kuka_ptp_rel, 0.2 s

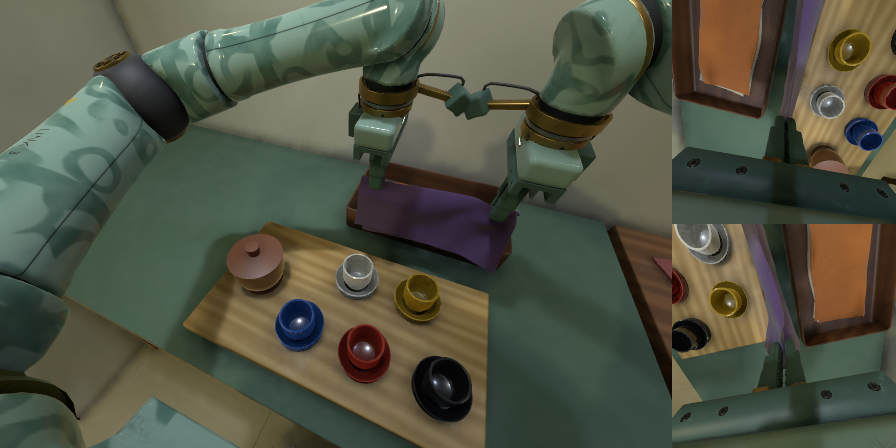R joints 112 25 -82 94 -128 123 116, 535 -89 187, 6 1 -100, 100 1 6, 6. L joints 109 25 -78 95 138 -128 25, 534 94 190, 7 0 -100, -100 0 -7, 2. Torso joints 215. Base. Head 22 47. Camera 196 30 447, 63 25 -73, 37 -93 0

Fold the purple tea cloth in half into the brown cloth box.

R: PTP_REL {A1 -2.16, A2 0.46, A3 -0.28, A4 1.08, A5 -0.93, A6 -1.66, A7 1.27}
R: GRIP(4.5)
L: PTP_REL {A1 -2.47, A2 0.21, A3 0.04, A4 0.79, A5 -3.02, A6 1.33, A7 -0.74}
L: GRIP(0.9)
